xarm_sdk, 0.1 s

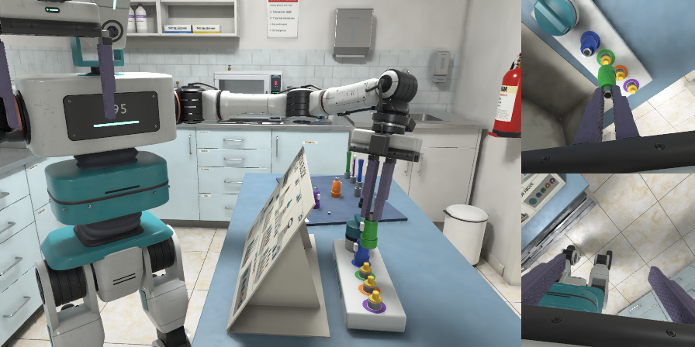R 345 -140 405, 0 0 -100, 0 -100 0, 128. L 587 357 189, 5 -24 -97, 97 24 -1, 14. Base. Camera 1002 -264 495, -75 59 -30, 62 79 1
right.set_servo_cartesian([344.7, -140.4, 404.8, -180.0, 0.0, 0.0])
right.set_gripper_position(850)
left.set_servo_cartesian([587.2, 356.9, 189.4, -179.7, 14.2, 103.9])
left.set_gripper_position(91)
base.move(0.0, 0.0, 0.0)

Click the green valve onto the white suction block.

left.set_servo_cartesian([587.1, 356.6, 167.6, -179.7, 14.3, 103.9])
left.set_gripper_position(0)
base.move(-0.1, 0.0, 0.0)
